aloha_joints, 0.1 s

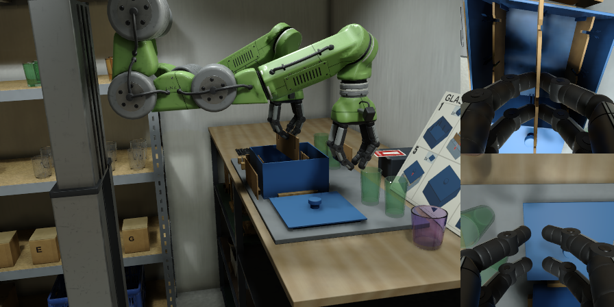R joints 8 -9 89 30 125 141 -65, 523 -263 153, 0 0 -100, -100 -3 0, 10, tips 18 -13 147, 18 13 146, -18 12 146, -18 -13 147. L joints -28 -19 89 47 114 155 -32, 443 7 166, 1 -1 -100, 99 12 1, 0, tips 18 7 146, 18 -7 146, -18 -7 146, -18 6 146. Torso joints 811. Base. Camera 134 -1187 452, 12 96 -26, 99 -14 -5
[-0.484, -0.338, 1.557, 0.813, 1.982, 2.713, -0.560, 0.00, 0.018, 0.007, 0.146, 0.018, -0.007, 0.146, -0.018, -0.007, 0.146, -0.018, 0.006, 0.146, 0.145, -0.159, 1.547, 0.529, 2.185, 2.462, -1.126, 0.08, 0.018, -0.013, 0.147, 0.018, 0.013, 0.146, -0.018, 0.012, 0.146, -0.018, -0.013, 0.147, 0.811, 0.000, 0.000, 0.000]

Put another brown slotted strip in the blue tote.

[-0.482, -0.352, 1.546, 0.804, 2.057, 2.627, -0.574, 0.00, 0.018, -0.008, 0.139, 0.018, 0.014, 0.134, -0.018, 0.014, 0.135, -0.018, -0.016, 0.134, 0.145, -0.153, 1.528, 0.555, 2.166, 2.487, -1.146, 0.08, 0.018, -0.013, 0.147, 0.018, 0.013, 0.146, -0.018, 0.013, 0.146, -0.018, -0.013, 0.147, 0.810, 0.000, 0.000, 0.000]
